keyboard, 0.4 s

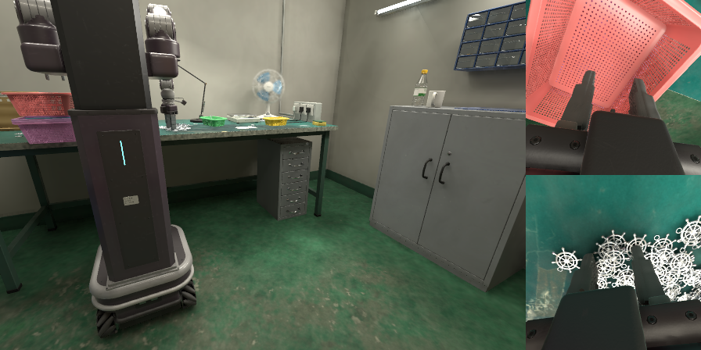R -527 190 1399, -2 100 6, -75 -6 66, 41. L -920 -51 1142, 1 100 -1, 79 0 62, 42. Base. Camera 963, 1 32 95, 100 -2 0

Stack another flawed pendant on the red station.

R> f3
